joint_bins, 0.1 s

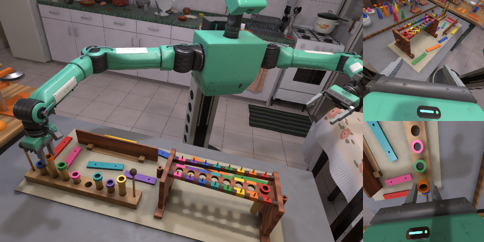R joints 85 94 -91 65 -87 85 -90, 382 -847 155, 0 0 -100, 87 -49 0, 33. L joints 99 64 -89 109 135 -58 -49, 544 185 358, 6 -81 -59, -100 -7 0, 110. Torso joints 619. Base. Camera 1070 -603 811, -75 29 -60, 29 95 10

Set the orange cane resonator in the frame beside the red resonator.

132 129 137 129 122 140 128 62 128 128 128 128 128 128 128 255 128 128 128 128
